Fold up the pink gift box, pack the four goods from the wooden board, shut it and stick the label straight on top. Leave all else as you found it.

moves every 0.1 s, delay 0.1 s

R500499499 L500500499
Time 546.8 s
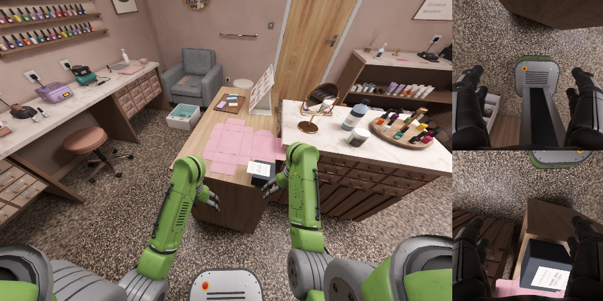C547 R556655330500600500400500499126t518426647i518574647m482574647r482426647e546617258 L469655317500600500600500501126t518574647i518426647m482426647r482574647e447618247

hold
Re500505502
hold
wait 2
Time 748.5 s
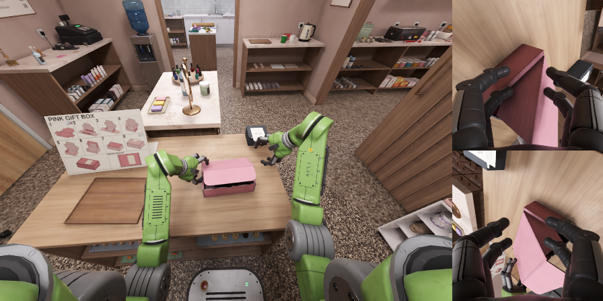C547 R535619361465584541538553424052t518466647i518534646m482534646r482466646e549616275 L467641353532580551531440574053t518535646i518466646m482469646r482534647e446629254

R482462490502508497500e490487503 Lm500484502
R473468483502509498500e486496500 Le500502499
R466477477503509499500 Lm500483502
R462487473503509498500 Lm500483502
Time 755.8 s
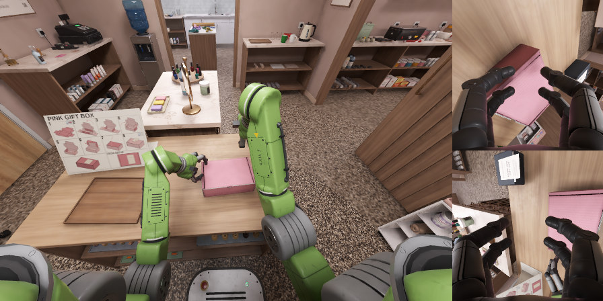C547 R515594362499580560505560420053t518465647i518534647m482534647r482466647e532601278 L467636352532580551531440574037t518526647i518474646m482472647r482526647e446628255

R533466486517502501500 L532486503504495500500
R531468488516502501500 L547493504506494500500
R527473490514501501500 L558498505508493500500
R520481492510501501500e505506497 L563501506509492500500e515504502
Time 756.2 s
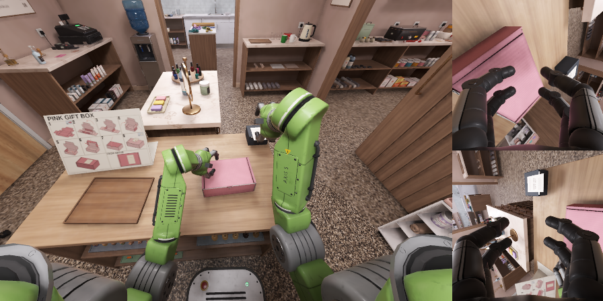C547 R529579358499562579502579438053t518465647i518534647m482534647r482466647e537607273 L483631354527576559526435571037t518526647i518473646m482473647r482526647e449628257

R512488495506501501500 L563501506509492499500
L563500506509493499500
L562501506509493499500
L558501510510493499500
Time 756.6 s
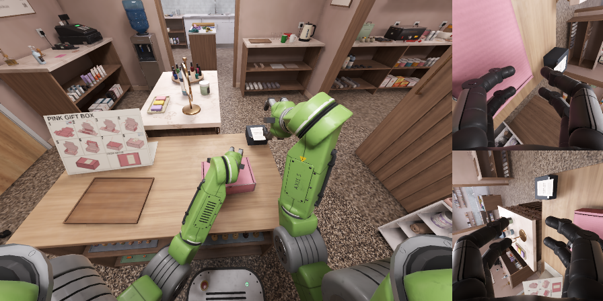C547 R533575356499556583500583444053t518465647i518534647m482534647r482466647e540610272 L510631358519568571518426565037t518526647i518473646m482473647r482526647e457629259

L551501516510494498500
L538501525509494498500
L524501535509493498500
R499499499 L512501544510493498500
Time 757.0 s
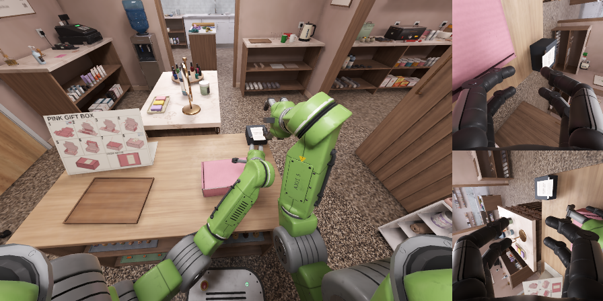C547 R533575356499556583500583444053t518465647i518534647m482534647r482466647e539610272 L529631367512557581510418557037t518526647i518473646m482473647r482526647e469628266

L505501548510494499500
L502501546509495499500
L501500540507495498500
L500500528506496499500
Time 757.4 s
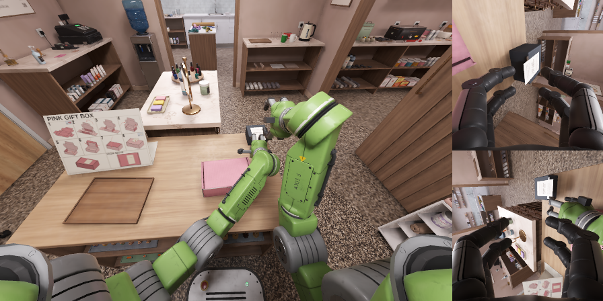C547 R533575356499556583501583444053t518465647i518534647m482534647r482466647e539609272 L532632387505546588504411546037t518526647i518473646m482473647r482526647e478625276

L499500517504498499500
R499499498
hold
hold
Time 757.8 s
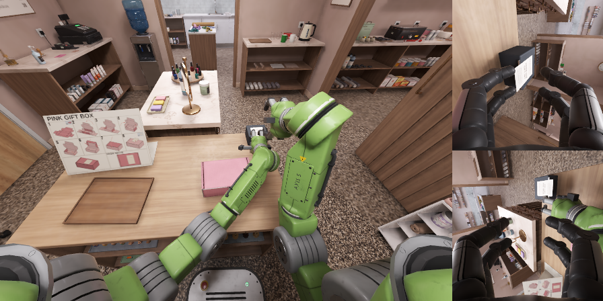C547 R533575356499556583501583444053t518465647i518534647m482534647r482466647e539609271 L532632393503542590501409542037t518526647i518473646m482473647r482526647e480623281

hold
hold
L499500500
L498500500
R498499499
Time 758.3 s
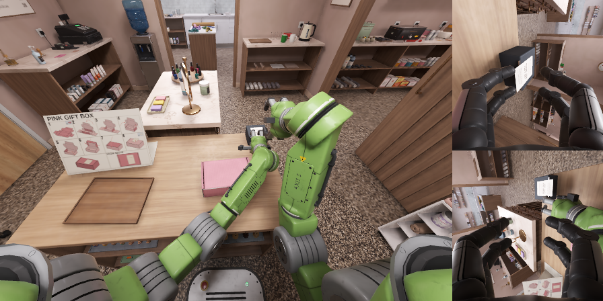C547 R533575356499556583501583444053t518465647i518534647m482534647r482466647e539609272 L532632393503542591501409542037t518526647i518473646m482473647r482526647e480623281

L498499499
hold
hold
hold
B500495502
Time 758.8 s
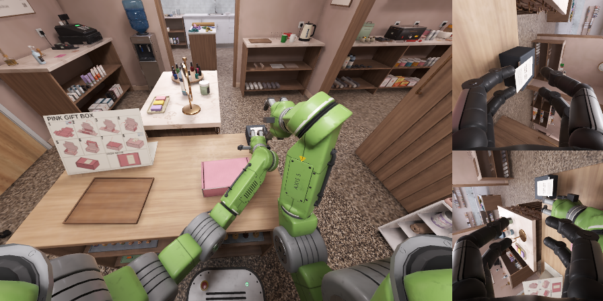C547 R533575356499556583501583444053t518465647i518534647m482534647r482466647e539609272 L532632394503542591501409542037t518526647i518473646m482473647r482526647e480623281

B500484508
B499470514
B499458519
B499451521
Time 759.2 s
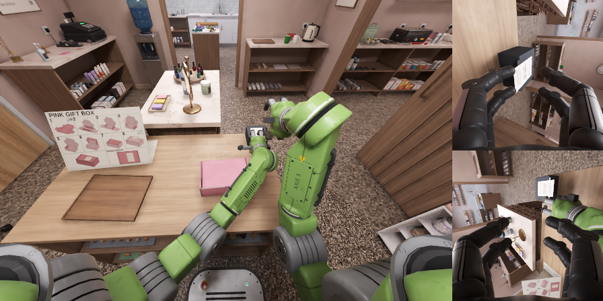C547 R534575356499556583501583444053t518465647i518534647m482534647r482466647e540609271 L533632393504542590501409542037t518526647i518473646m482473647r482526647e480623281

B499451522
B498456520
B499465516
B499478510
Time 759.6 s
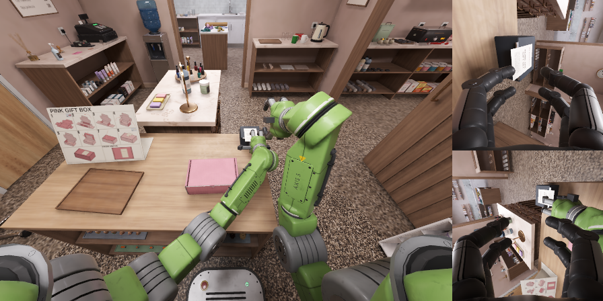C547 R532575356498556583500583444053t518465647i518534647m482534647r482466647e535609272 L531632394503542590502409542037t518526647i518473646m482473647r482526647e476623281

hold
hold
hold
hold
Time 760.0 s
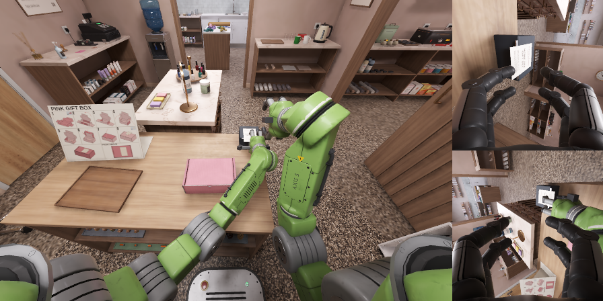C547 R532575356498556583501583444053t518465647i518534647m482534647r482466647e539609272 L531632394503542591501409542037t518526647i518473646m482473647r482526647e479623281

hold
hold
hold
hold
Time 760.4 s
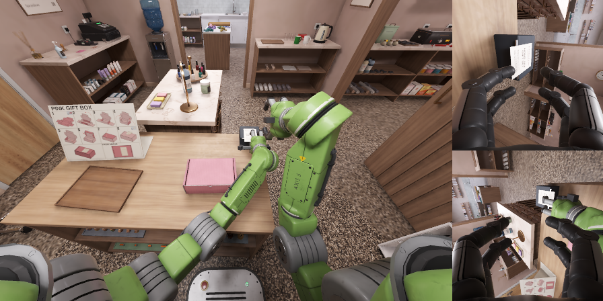C547 R533575356499556583500583444053t518465647i518534647m482534647r482466647e539609272 L532632394503542590501409542037t518526647i518473646m482473647r482526647e479623281

hold
L498505499
L498513499
L498520499
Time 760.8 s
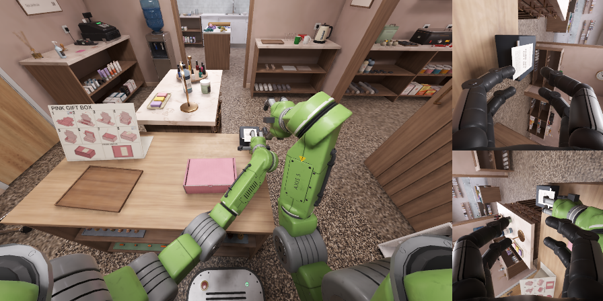C547 R533575356499556583501583444053t518465647i518534647m482534647r482466647e539609272 L532633394503542590501409542037t518526647i518473646m482473647r482526647e480624281

L498524499
L498521499
L498514499
L499507499
